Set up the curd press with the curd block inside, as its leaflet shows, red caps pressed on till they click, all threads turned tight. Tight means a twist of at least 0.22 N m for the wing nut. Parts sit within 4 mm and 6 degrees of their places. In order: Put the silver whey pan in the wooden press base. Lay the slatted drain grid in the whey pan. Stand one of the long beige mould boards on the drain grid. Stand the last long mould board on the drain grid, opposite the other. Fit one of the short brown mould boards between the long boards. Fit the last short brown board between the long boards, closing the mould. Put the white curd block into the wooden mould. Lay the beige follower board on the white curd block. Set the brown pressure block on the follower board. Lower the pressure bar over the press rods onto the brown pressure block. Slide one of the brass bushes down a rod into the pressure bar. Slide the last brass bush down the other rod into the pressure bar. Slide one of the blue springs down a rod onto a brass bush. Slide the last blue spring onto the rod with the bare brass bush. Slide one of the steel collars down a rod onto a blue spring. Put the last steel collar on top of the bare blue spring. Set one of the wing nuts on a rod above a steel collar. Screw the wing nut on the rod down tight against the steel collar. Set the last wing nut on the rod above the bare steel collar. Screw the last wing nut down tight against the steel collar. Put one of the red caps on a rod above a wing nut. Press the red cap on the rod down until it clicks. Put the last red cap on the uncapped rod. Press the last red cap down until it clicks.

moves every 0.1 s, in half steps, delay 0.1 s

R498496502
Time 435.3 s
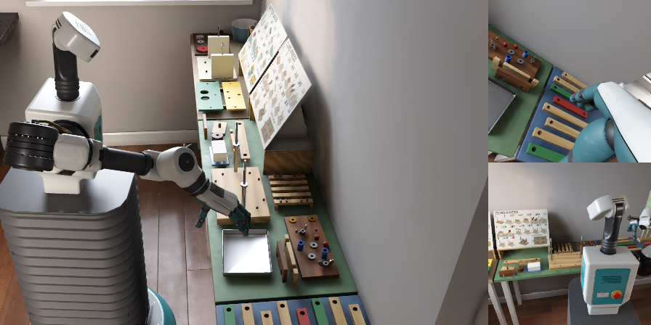C535 R491725508500600500600500498096t515488623i521606624m504606625r487607622l472604602e394650482

B499499503
B496498510
B493496520
B489494530
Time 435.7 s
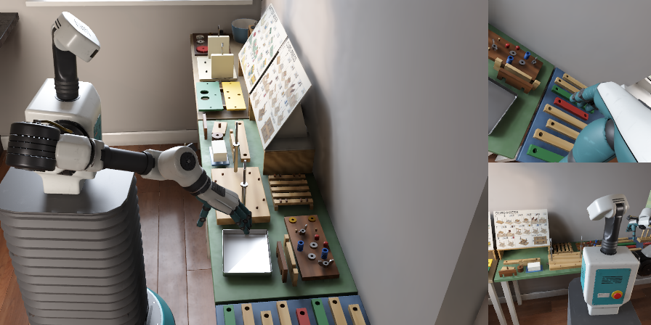C535 R492725510500600500600500500096t515488623i521606624m504606625r487607622l472604602e394650481

B485492539
B482490548
B480488556
B477486565
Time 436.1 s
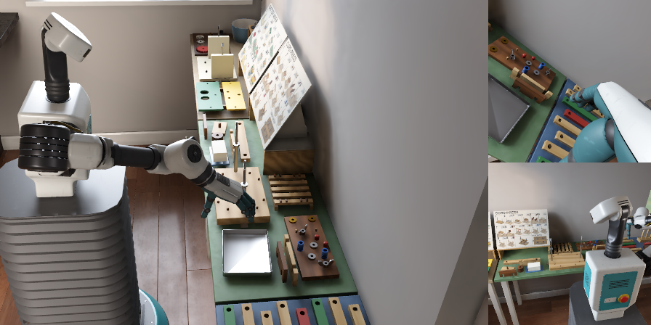C535 R494725521500600500599500513096t515488623i521606624m504606625r487607622l472604602e400651481

B474485571
B472483576
R496496502 B472482578
B471482582
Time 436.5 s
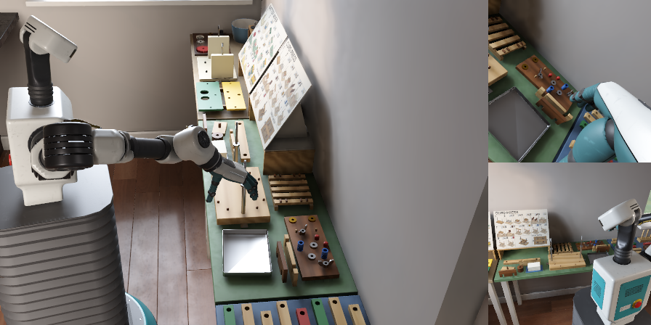C535 R496725541500600500594500533096t515488623i521606624m504606625r487607622l472604602e412650482

B470482583
B470482583
B471481583
B471482581
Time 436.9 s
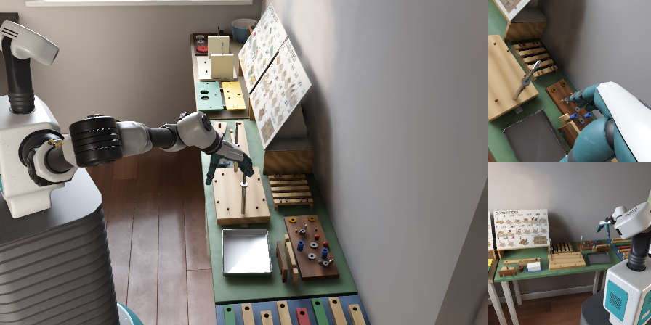C535 R491725567500600500582500557096t515488623i521606624m504606625r487607622l472604602e428650489

B473483576
B474485571
B476486565
B479488558
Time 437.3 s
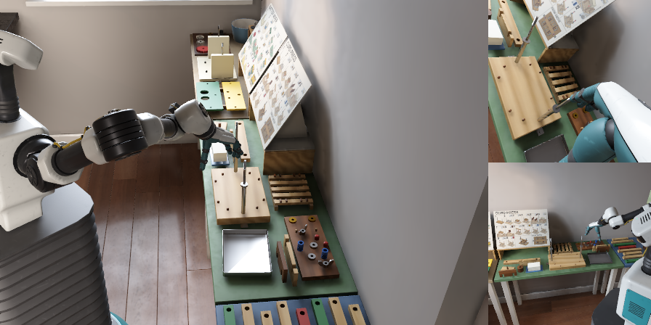C535 R484725583500600500570500572096t515488623i521606624m504606625r487607622l472604602e436650494

B482489551
B485491541
B488493532
B492495523
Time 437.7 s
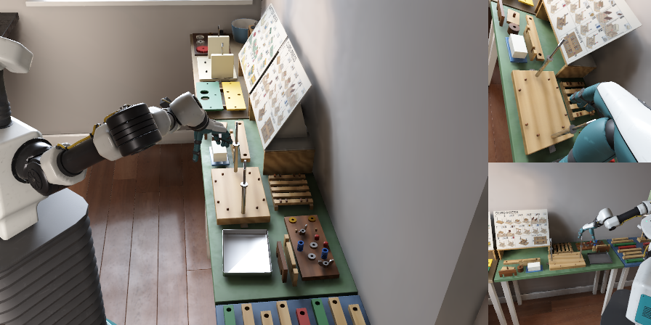C535 R477725595500600500559500581096t515488623i521606624m504606625r487607622l472604602e442650500

B496498512
hold
hold
hold
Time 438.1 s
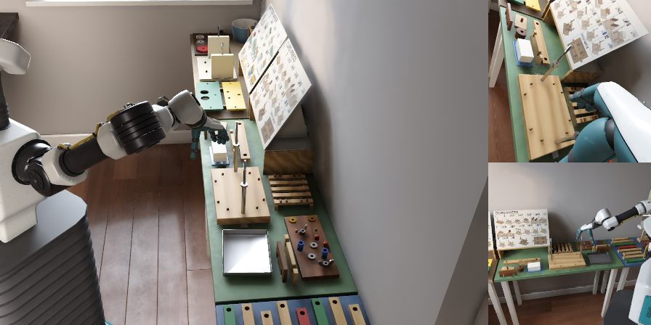C535 R475725597500600500556500583096t515488623i521606624m504606625r487607622l472604602e444650502

hold
hold
hold
hold
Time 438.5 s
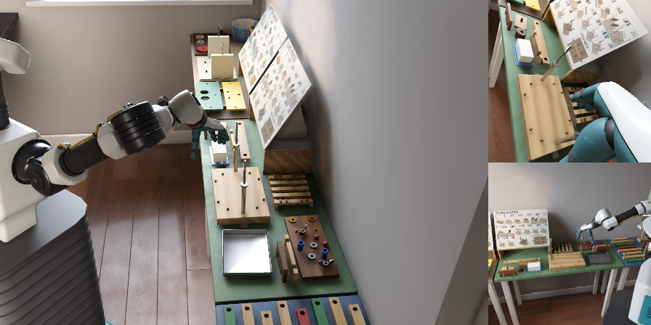C535 R475725597500600500556500583096t515488623i521606624m504606625r487607622l472604602e444650502

hold
R496492500
R496482500e502492496
R496468498e500476496
R498454498e498458498
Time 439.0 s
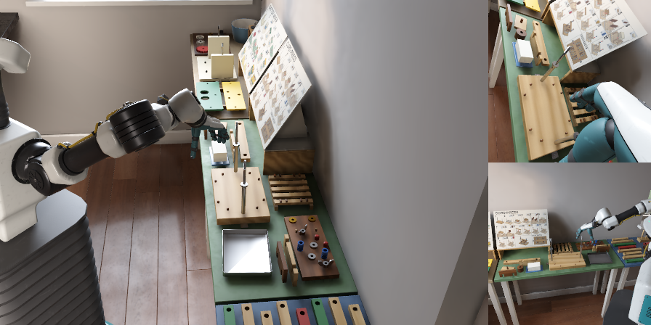C535 R475723597500600500556500583096t515488623i521606624m504606625r487607622l472604602e444649501

R496446500e492446503
R496440500e488440505
R496448500500500500500e492446503
R498450502e498452500
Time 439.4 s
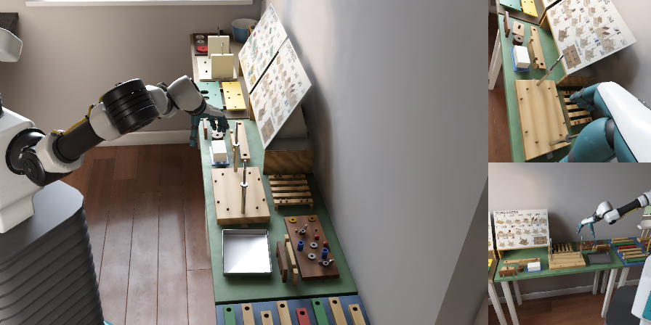C535 R475713597500600500556500583096t515488623i521606624m504606625r487607622l472604602e441637503

R498452502e498452502
R498454502e498454502
R498454500e498456502
R498458500e502460500
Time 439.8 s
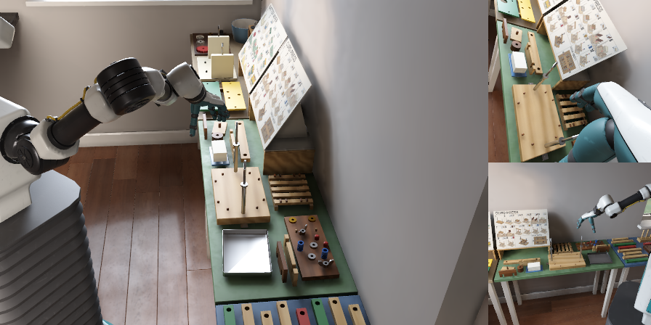C535 R475704597500600501556500583096t515488623i521606624m504606625r487607622l472604602e439626504

R498456502e502458500
R496454502e502454502
R498454502e502454502
R498452500e502456500
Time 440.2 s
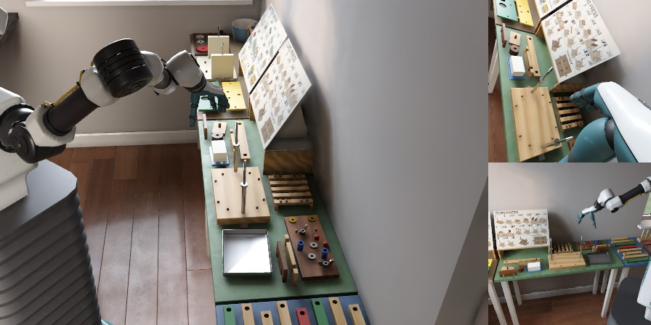C535 R475695597500600500556500583096t515488623i521606624m504606625r487607622l472604602e439616505

R498456500e504458500
R498458500e506460500
R498466502e510466499
R498476502e510478497
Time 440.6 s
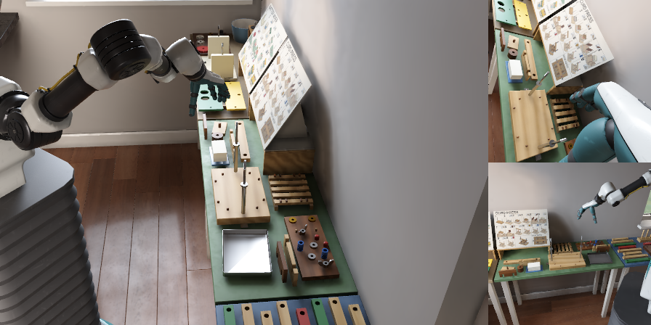C535 R475687597500600500556500583096t515488623i521606624m504606625r487607622l472604602e438607505

R496490502500500500500
R496498500
hold
hold
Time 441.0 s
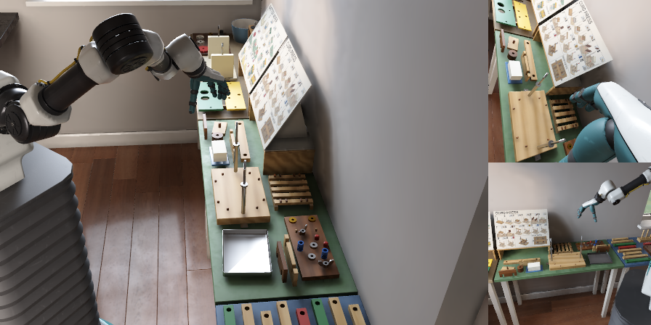C535 R475685597500600500556500583096t515488623i521606624m504606625r487607622l472604602e440604506

hold
hold
hold
R502494500
R510492497502502498500
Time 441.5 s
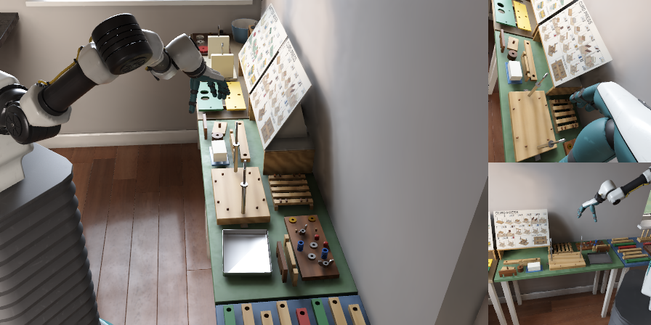C535 R475685597500600500556500583096t515488623i521606624m504606625r487607622l472604602e439604505

R518488493502504496500
R525486488504506494500
R533484484504506494500
R539482481505508492500
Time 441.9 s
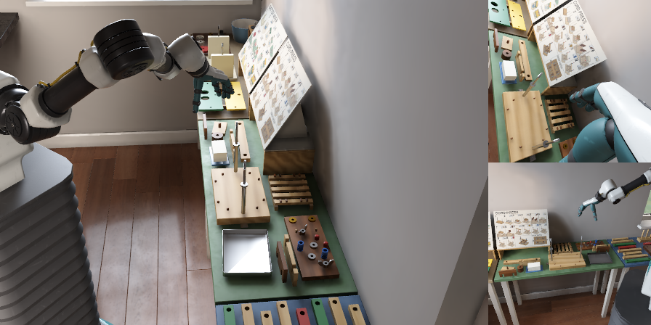C535 R479684596502600502558498581096t515488623i521606624m504606625r487607622l472604602e441606502

R546482477505510492500
R552484472505512490500
R556486468505514490500
R560488464505518490500
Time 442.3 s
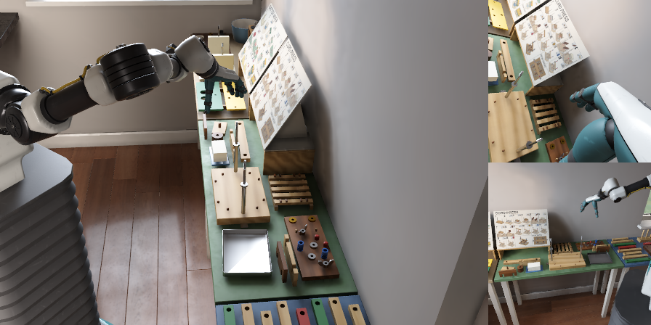C535 R489681591508600505563491577096t515488623i521606624m504606625r487607622l472604602e445615494

R561492460507520491500
R563496455505522492500
R563504453505522492500
R561510452504524494500
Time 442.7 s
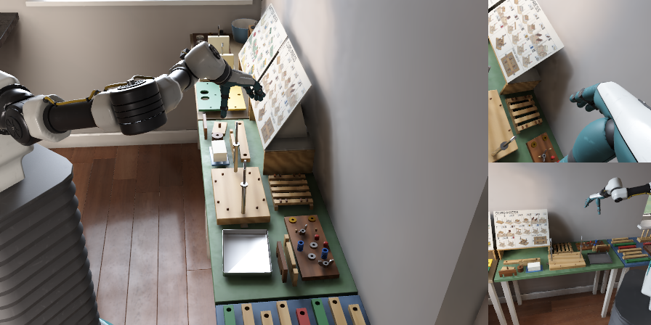C535 R502680583514599508572484567096t515488623i521606624m504606625r487607622l472604602e449631486

R557520452504526496500
R555526450504528498500
R547534453504528500500
R539542457502528502500
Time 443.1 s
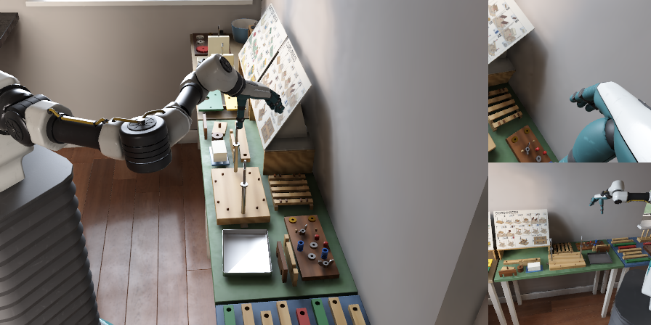C535 R516685572519598509583479551096t515488623i521606624m504606625r487607622l472604602e452656481

R533550462500528504500e501608510
R526552466498526506500e497608518
R516556473499526508500
R509558479499524508500
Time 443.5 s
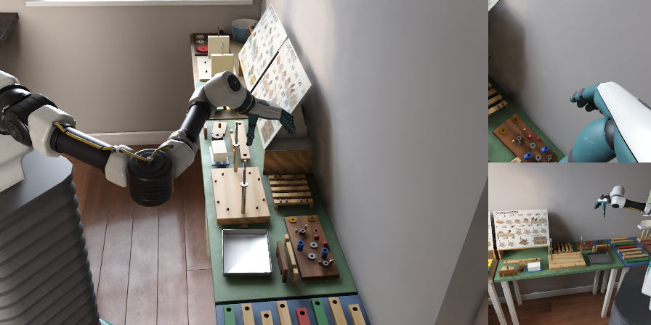C535 R522694565517598507591482536096t515488623i521606624m504606625r487607622l472604602e452672484

R503558486499522510500
R497554488497520510500
R492552495497518512500
R488546499497514510500
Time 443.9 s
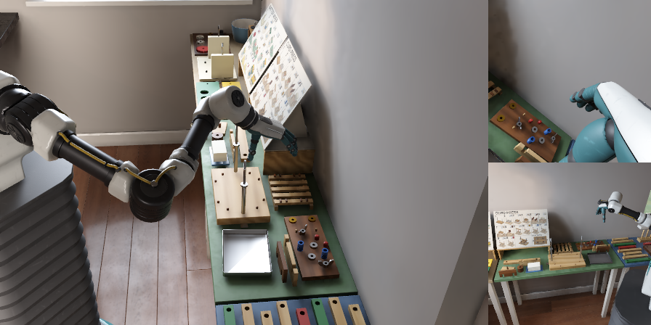C535 R523707561510599503597490520096t515488623i521606624m504606625r487607622l472604602e450692493

R486540503497512510500
R486534505497510510500
R486530505499510508500
R488522505498508506500
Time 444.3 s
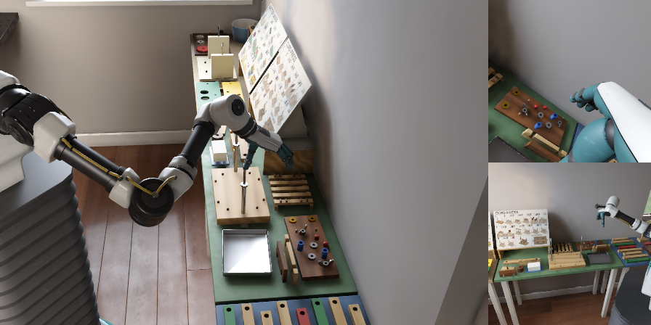C535 R520716561503600501599497512096t515488623i521606624m504606625r487607622l472604602e447701499

R490514503498504504500
R492506505
hold
hold
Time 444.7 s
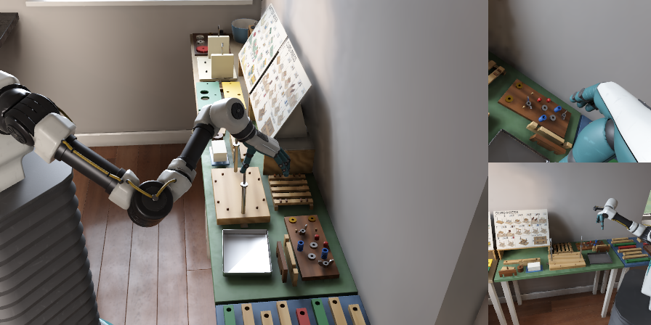C535 R519719561500600500600500510096t515488623i521606624m504606625r487607622l472604602e447703501

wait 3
R496494500
R494492500
hold
hold
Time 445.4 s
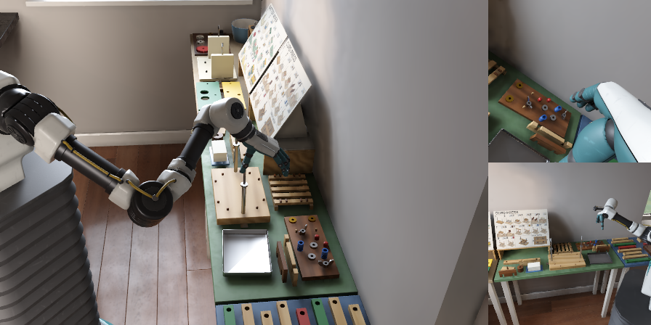C535 R519718562500600500600500510096t515488623i521606624m504606625r487607622l472604602e447703501

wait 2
Ri501500500r500495501
Rm501500500r500472499l501485506
Ri502500500m502500500r501440477l505454502
Rr502441452l507436478
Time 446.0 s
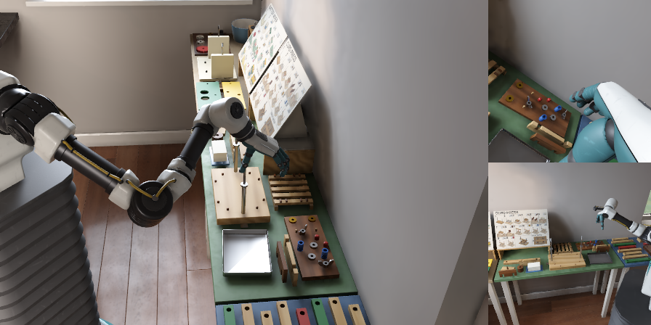C535 R518718562500600500600500510096t515488623i522605624m505606625r486575619l473586609e447703501

Rr504465447l506452454
Rl504480458
Rl501499479
Rr500500498l500502494
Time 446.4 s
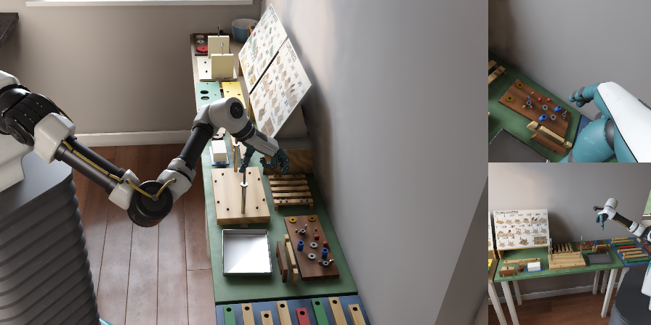C535 R518718561500600500600500510096t515488623i523606624m506606625r490540568l478538564e447703501

R496504500500502500500t500509501i501487501m500491500r500500499l501501496
R488520499t500512501i501485501m500488500
R478542498t500513501i500487500m500488500
R468562494500502500500t500512500i500489500m500488500
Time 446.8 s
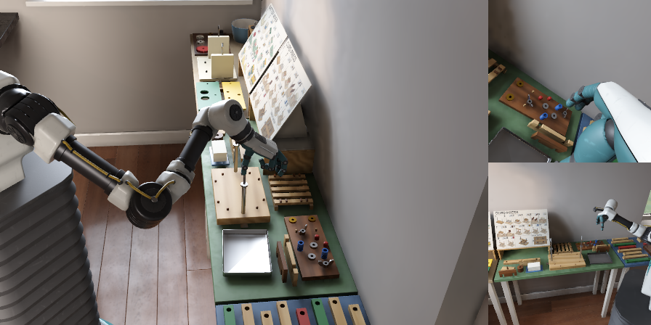C535 R517723561500600500600500509079t515499624i524591625m506595625r490540566l479539560e445704499

R461578491t500513500i500488500m500488500
R457590491500502500500t500513500i500487500m500488500
R455596491500502500500t500512500i500488500m500488500
R455596491500504500500t500511500i500488500m500488500
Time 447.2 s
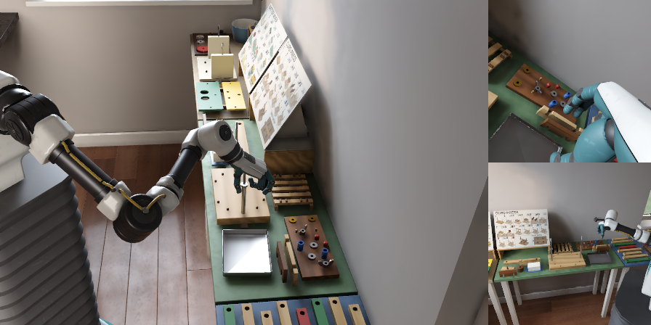C535 R510738559500600500600500508053t515512624i524578625m506583625r490540566l479539560e440708493

R455594491t500509500i500488500m500488500
R455596491500502500500t500509500i500489500m501488500
R455596491500502500500t500510500i500495500m501489500
R455598491500504500500t500509500i500497500m500495500
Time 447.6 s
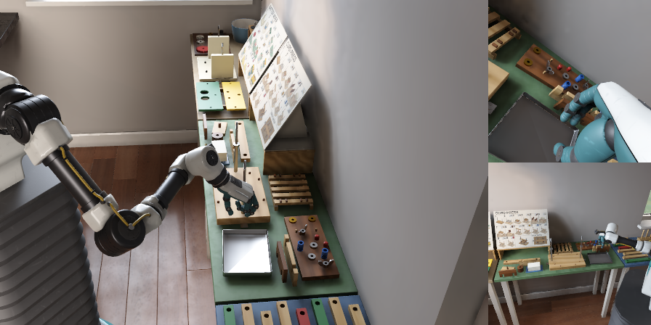C535 R501758557500600500600500506028t515524624i524564626m506568626r490540566l479539560e430717491

R455592491t500504500m500496500
R457588493498502500500i500498500
R464574495500502500500t501506498i499495499m500495498r500500499l500500499
R474554496500502500500t500502500i500499500m500499500r501500500l500499500
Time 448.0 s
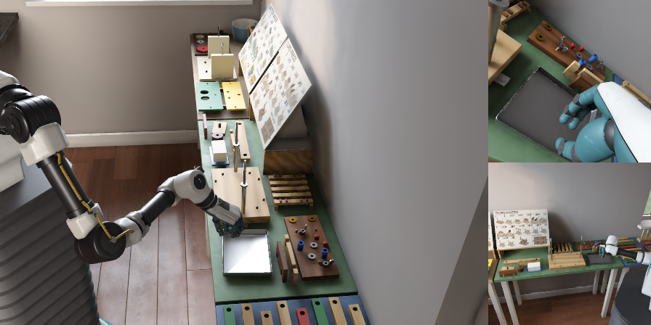C535 R492778555500600500600500503016t515530624i524561625m507562625r490540566l479539559e414729493

R484532497i500501500m500501500r500500501
R492514499r500500501
hold
hold
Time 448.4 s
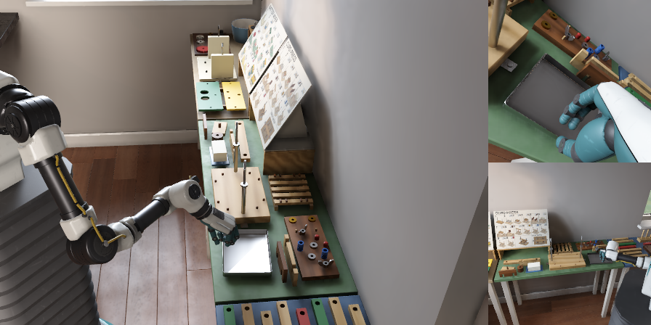C535 R490783555500600500600500503016t515531625i524562625m507563625r490540566l479539560e411730494

hold
R500512502
R500526502
R500532502
R500528502
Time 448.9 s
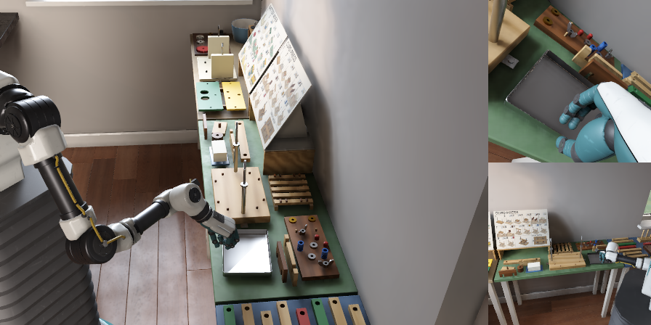C535 R490786555500600500600500503016t515531625i524562625m507563625r490540566l479539560e410731495

R498526502
R498522502
R500510502
hold
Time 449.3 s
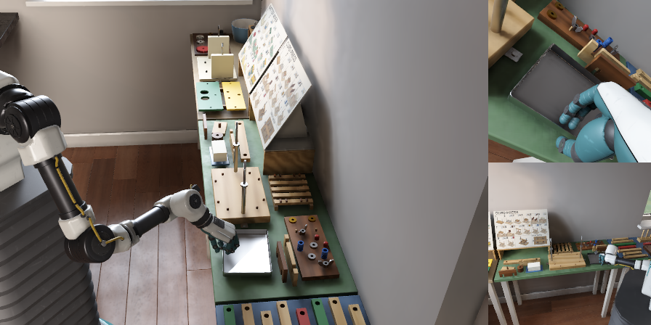C535 R491792555500600500600500503016t515531625i524562625m507563625r490540566l479539560e408733498

R498498500
Rt500506500i500495500m500495500
hold
Rt500506500i500495500m500495500
Rt500505500i500494500m500495500
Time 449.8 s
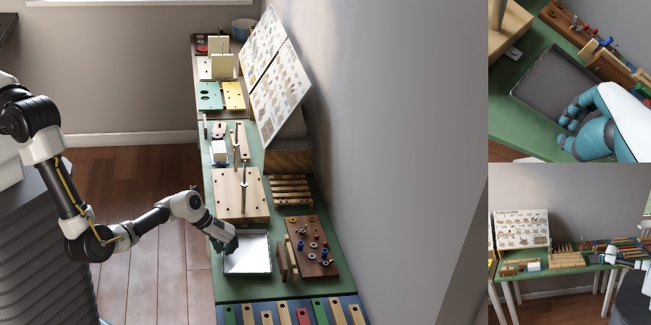C535 R491792555500600500600500503007t515536625i524558626m507558625r490540566l479539560e408733498

Rt500505500i500495500m500495500
Rt500505500i500494500m500495500
Rt500504499i499497499m500498499r500500499
R498498502t501512495i498494497m499495497r500500497l500501498
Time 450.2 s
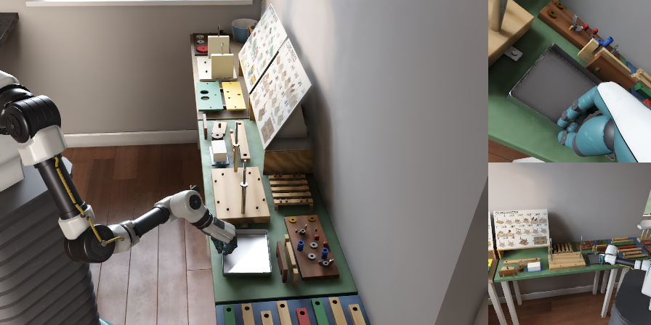C535 R491792555500600500600500503000t515539625i524554626m507555626r490540566l479539560e408733498

Rt502520491i497491495m499492495l501500497
Rt502521490i498490495m499491494r500500497l501501497
Rt502521491i498489496m499490495r500500497l501501497
Rr500500497
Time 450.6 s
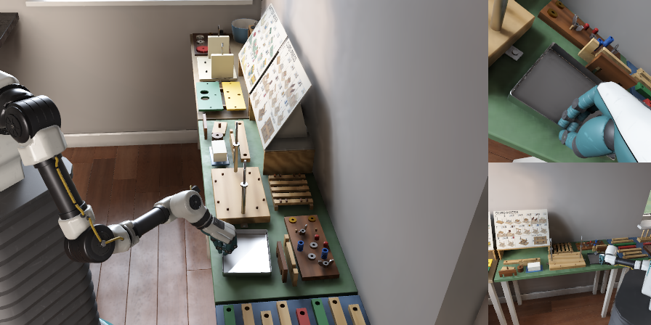C535 R491792555500600500600500503000t515541624i524554625m506554625r490540563l479540556e408733498

Rr500500497l500500498
Rr500500497l500500498
R500496502
Rr500501497l500501498
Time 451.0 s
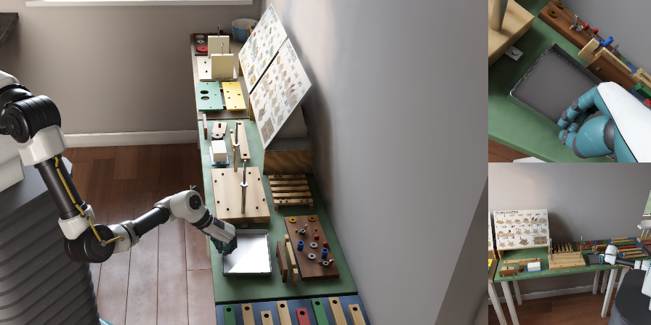C535 R491792555500600500600500503000t515541624i524553626m506554625r490540559l479540554e408733498

hold
R500496500
Rr500501499l500501499
hold
R498492502500500498500
R498482502499500492500r499501499l500500499
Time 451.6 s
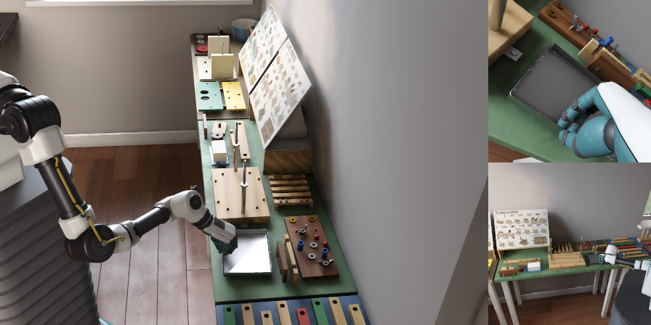C535 R491792555500600500600500503000t515541624i524553626m506554625r490541557l478542552e408733498

R496476502501500486500
R494480502501500482500
R494486500500500478500
R494488500500500476500
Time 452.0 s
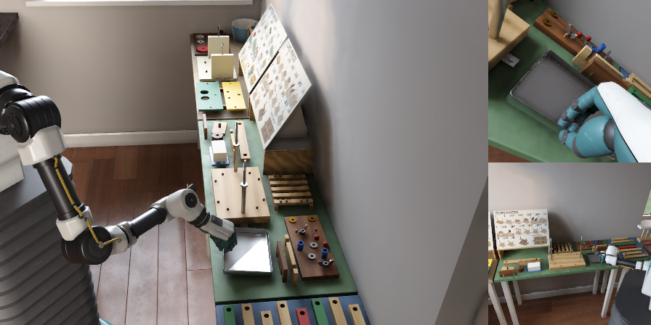C535 R491789555510600500600490503000t515541624i524554626m506554625r490542556l478542551e405734496

R494488500500500476500
R494488502500500478500i497488495r500501500
R496490502500500478500
R496490502500500478500
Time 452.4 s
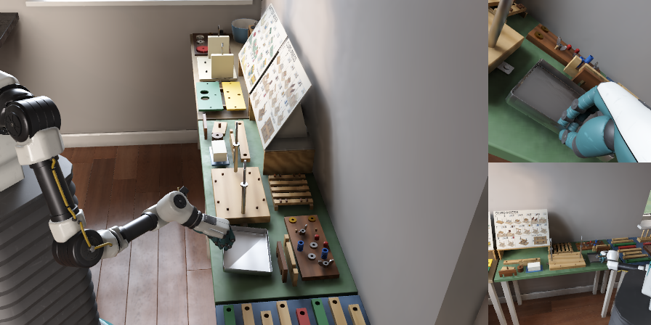C535 R491787555523597500597476503000t515542624i524554626m506554626r490542556l478541551e401734495

R496490500500500476500
R496488500500500476500
R496490500500498478500
R496488502500498478500t503519492m499488493
